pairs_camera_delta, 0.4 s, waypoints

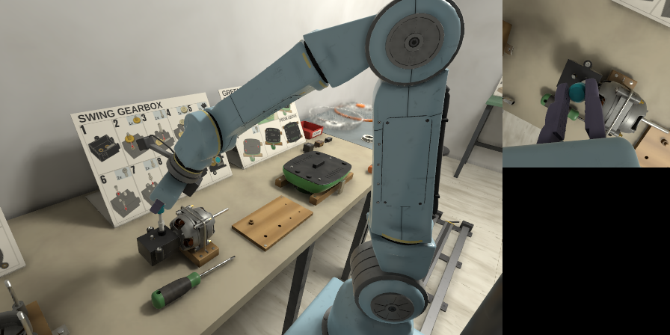R -188 69 595, -59 68 43, 11 -46 88, 19. Base. Camera 509, 7 -88 -47

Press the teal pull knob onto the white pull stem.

position x=+0 y=+8 z=+5 rotation rx=+0.2 ry=+0.0 rz=+0.1 grip=-19 | base forward=+0 left=+0 turn_left=+0.0
